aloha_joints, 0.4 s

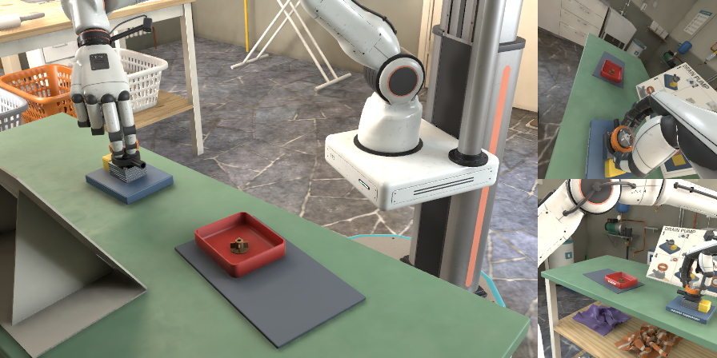R joints 12 40 62 5 103 -134, 701 0 881, -1 0 -100, 8 100 0, 53, tips 21 29 177, 34 103 178, 9 102 178, -14 57 93, -30 56 84. Torso joints 350. Camera 798 1101 1355, -31 -82 -47, -93 36 -2
[0.204, 0.692, 1.081, 0.080, 1.795, -2.344, 0.39, 0.021, 0.029, 0.177, 0.034, 0.103, 0.178, 0.009, 0.102, 0.178, -0.014, 0.057, 0.093, -0.030, 0.056, 0.084, 0.350]

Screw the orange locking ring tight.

[0.195, 0.409, 1.515, 0.366, 1.125, -1.646, 0.26, 0.023, 0.046, 0.173, 0.033, 0.095, 0.177, 0.009, 0.093, 0.176, -0.014, 0.057, 0.086, -0.029, 0.057, 0.079, 0.350]
